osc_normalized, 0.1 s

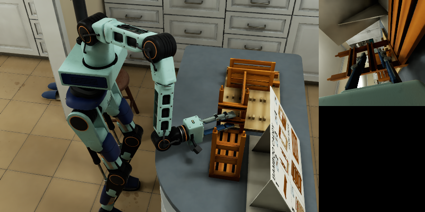R 592 -158 92, 86 51 1, 0 1 -100, 44. Base. Camera 577 -1245 1130, -17 72 -67, 98 20 -4

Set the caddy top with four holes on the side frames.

[-0.096, -0.062, 0.001, 0.000, 0.000, 0.000, 0.37, 0.000, 0.000, 0.000]
